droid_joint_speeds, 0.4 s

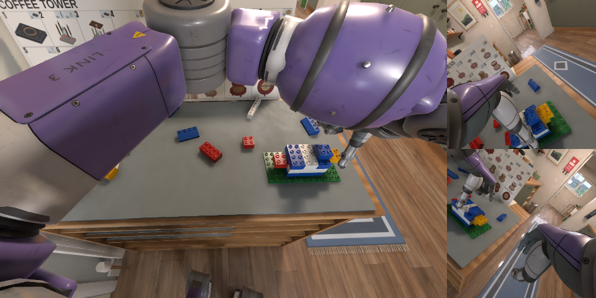R joints 120 93 -89 110 99 -59 -13, 449 -384 161, 0 0 -100, 88 48 0, 40, tips 15 19 124, 23 74 125, 6 75 125, -10 40 66. L joints 118 -9 -92 92 58 -104 114, 453 -154 128, 1 0 -100, -96 -30 -1, 71, tips 15 11 123, 16 -106 124, 6 -44 76, -10 -40 66. Torso joints 425. Base. Head 15 55. Camera 158 19 435, 55 15 -82, 26 -96 0

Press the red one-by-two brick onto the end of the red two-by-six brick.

[0.01, -0.03, 0.05, 0.14, -0.09, -0.03, 0.22, 0.58, 0.000, 0.000, 0.000, 0.000, 0.000, 0.000, 0.000, 0.000, 0.000, 0.000, 0.000, 0.000, 0.01, 0.20, 0.01, 0.22, -0.02, 0.04, -0.07, 0.45, 0.001, -0.036, 0.003, 0.000, 0.024, 0.005, 0.000, 0.000, 0.000, 0.000, 0.000, 0.000, 0.000, 0.000, 0.000, 0.000, 0.00, 0.00]
